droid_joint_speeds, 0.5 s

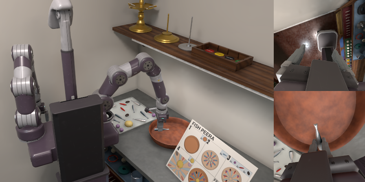R joints 95 32 25 102 1 21 14, 32 -553 63, 0 0 -100, -94 33 0, 19. L joints -14 6 28 130 1 16 -2, 292 128 137, -1 0 -100, -26 -97 0, 94. Torso joints 736. Base. Camera -1173 246 1118, 78 -40 -48, -45 -89 3

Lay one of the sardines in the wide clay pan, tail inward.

[0.00, 0.17, 0.06, -0.10, -0.05, -0.13, 0.05, 0.82, 0.00, 0.00, 0.00, 0.00, 0.00, 0.00, -0.01, 0.00, 0.000, 0.000, 0.000, 0.000]
